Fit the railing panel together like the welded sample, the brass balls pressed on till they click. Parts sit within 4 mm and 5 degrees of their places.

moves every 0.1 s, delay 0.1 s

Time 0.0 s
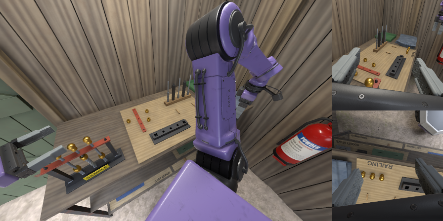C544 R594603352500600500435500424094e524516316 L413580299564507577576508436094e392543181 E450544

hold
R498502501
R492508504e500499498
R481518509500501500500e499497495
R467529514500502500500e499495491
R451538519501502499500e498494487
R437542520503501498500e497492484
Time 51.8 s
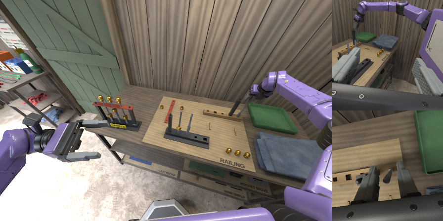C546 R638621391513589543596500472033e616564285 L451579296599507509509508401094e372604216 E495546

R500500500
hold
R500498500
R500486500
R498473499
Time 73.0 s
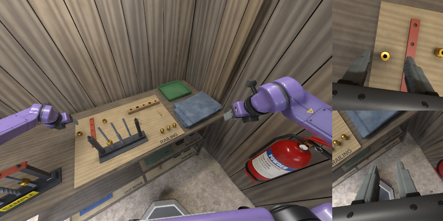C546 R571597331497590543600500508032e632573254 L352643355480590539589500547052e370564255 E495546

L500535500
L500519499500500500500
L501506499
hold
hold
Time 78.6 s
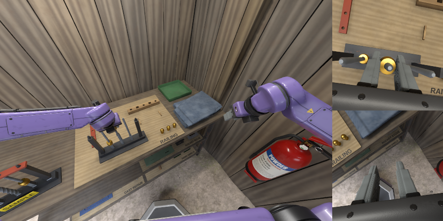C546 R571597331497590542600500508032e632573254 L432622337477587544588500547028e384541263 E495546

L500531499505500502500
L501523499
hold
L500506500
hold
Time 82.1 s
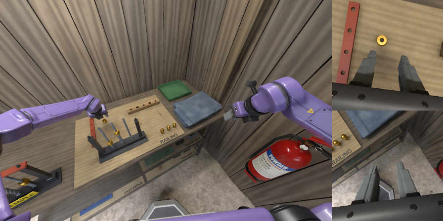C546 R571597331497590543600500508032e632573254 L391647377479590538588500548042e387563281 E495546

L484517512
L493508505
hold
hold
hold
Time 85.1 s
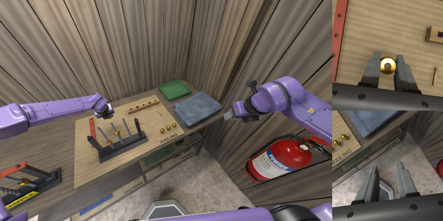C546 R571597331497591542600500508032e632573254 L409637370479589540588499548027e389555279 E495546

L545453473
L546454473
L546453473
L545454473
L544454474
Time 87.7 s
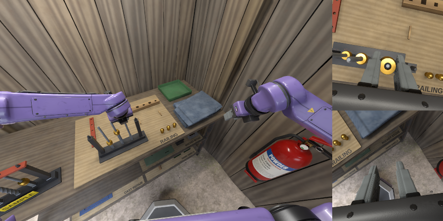C546 R571596331497590542600500508032e632573254 L444615344475586544588501548027e397534272 E495546

L500541501516500508500
L500542500516500508500
L500542500516500508500
L500543500514501508500
L500543500510501506500
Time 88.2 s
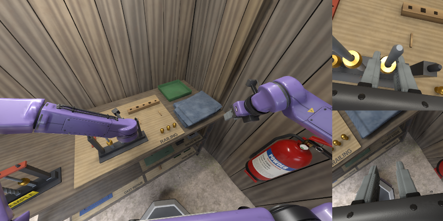C546 R571596331497590543600500508032e632573254 L444632344466571561588500548027e405537281 E495546

L500542500
L500534500503500501500
L500524499
L500513499
hold
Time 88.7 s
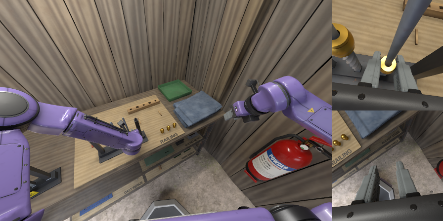C546 R571596331497590542600500508032e632573254 L444647344464565567588500548027e413546291 E495546

hold
hold
hold
L500500500500500500515
hold
hold
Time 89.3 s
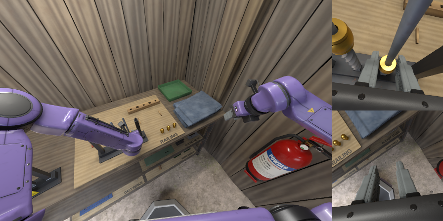C546 R571596331497590542600500508032e632573254 L444647344464565567588500548042e413547292 E495546

hold
L500492500498500499500
L500478499495500497500
L500461499491500495500e477474474
L501446498487500493500
L501436497484500491500
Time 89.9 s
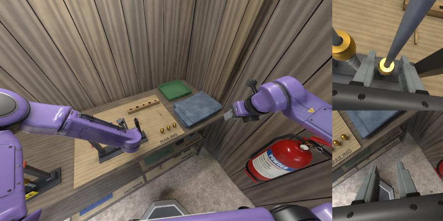C546 R571597331497591542600500508032e632573253 L444642343465569564588500548042e409543288 E495546

L502432497482500490500
L501431501482500490500
L497433509483500490500
L486448519486500492500
L472474530491501494500
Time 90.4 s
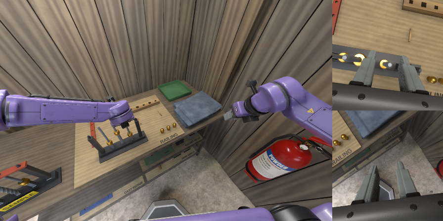C546 R571597331497590542600500508032e632573254 L444616344474585545588501548042e398534273 E495546

L457501533495500497503
L447521529
L440532521
L439537513
L438539509
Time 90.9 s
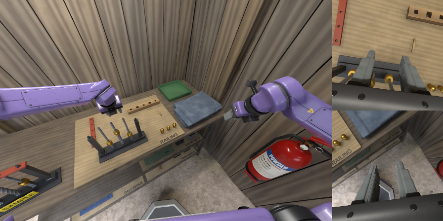C546 R571597331497590542600500508032e632573253 L428614355479590538588500548045e391539270 E495546

L439539507
L439540507
L439540508
L439540508501500500503
L439540508
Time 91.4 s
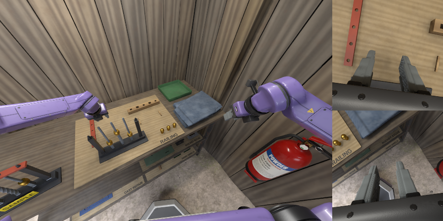C546 R571597331497590542600500508032e632573254 L403630359479590538588500548045e382549267 E495546

L439539507
L439539507
L443537507
L450532506
L463523505
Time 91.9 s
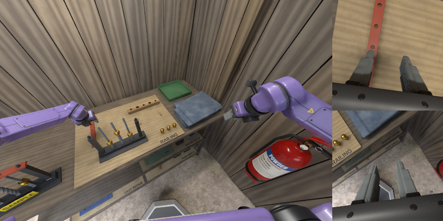C546 R571597331497590542600500508032e632573254 L379646362479590538588500548048e377560267 E495546

L479513503
hold
hold
hold
hold
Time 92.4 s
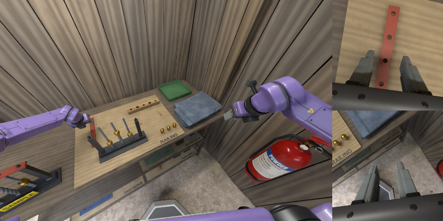C546 R571597331497590542600500508032e632573254 L369652364479590539588500548048e377564268 E495546

hold
hold
hold
L501499500
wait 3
L500511500499500500500
L500522500
L500532500
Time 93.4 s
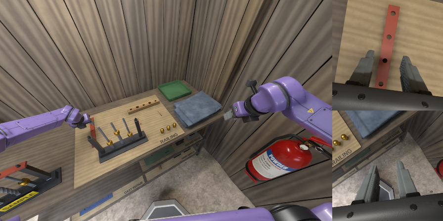C546 R571597331497590542600500508032e632573254 L369654364479590538588500548048e377564268 E495546

L499535500
L500533500
L500527500
L501517500
hold
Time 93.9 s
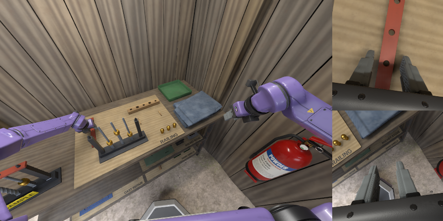C546 R571597331497590542600500508032e632573254 L369667364479590538588500548048e379570273 E495546

L500503500
L500501499500501500460
L500500499500501500460
L500500500500500500460
L500500500500500500490
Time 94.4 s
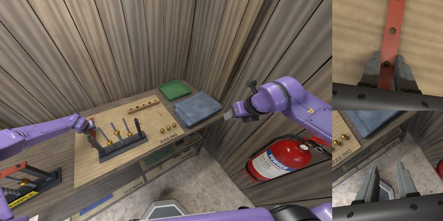C546 R571597331497590542600500508032e632573254 L369668364479590538588500548028e379571273 E495546

L500497500500500500490
L501484500500503500490
L502468500500506500500
L508449498500511500500
L514437495500516500500
L524433491501521500500
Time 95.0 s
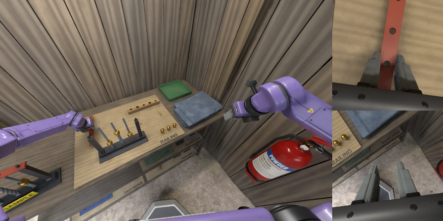C546 R572597331497591542600500508032e632573253 L370661363481590539590500543028e378568269 E495546

L531437488501524500500
L537446486500525500500
L541454484500525500500
L543459483500526500500
L545462482500526500500
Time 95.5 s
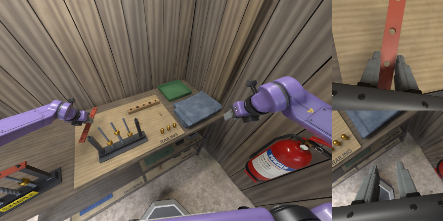C546 R572597331497591542600500508032e632573254 L382637359494590543599501512028e372561257 E495546

L545463482500526500500
L546464481500526500500
L545464481500526499500
L545464480500526499500
L545464480500526499500
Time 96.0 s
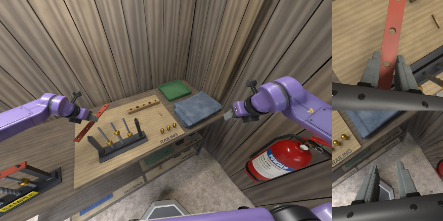C546 R572597331497591542600500508032e632573254 L400623351510590542597501476028e370559249 E495546

L545464480501526500500
L545464480501526500500
L545465480500526500500
L544467480500526500500
L542471481500526500500
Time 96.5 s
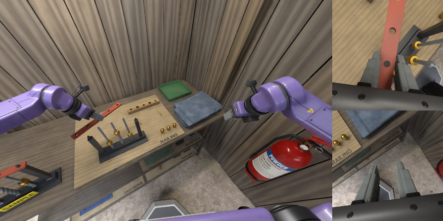C546 R572597331497591542600500508032e632573254 L418609343524590536582500443028e370557247 E495546

L538478482500526500500
L533485484500525500500
L525498487500522499500
L516507492500518499500
L508509495500512499500
